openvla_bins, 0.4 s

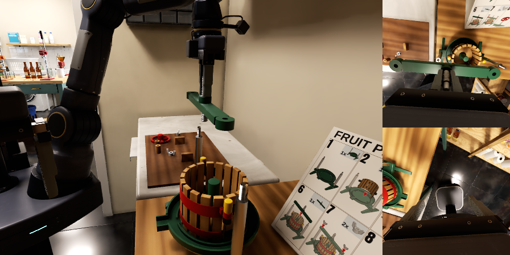R -219 84 230, -1 94 33, -76 20 -62, 110. L 34 -89 526, -1 94 33, 22 33 -92, 18. Base. Camera 436, 1 -94 -33

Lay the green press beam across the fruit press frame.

128 128 128 128 128 128 255 140 161 67 128 128 128 3 128 128 128
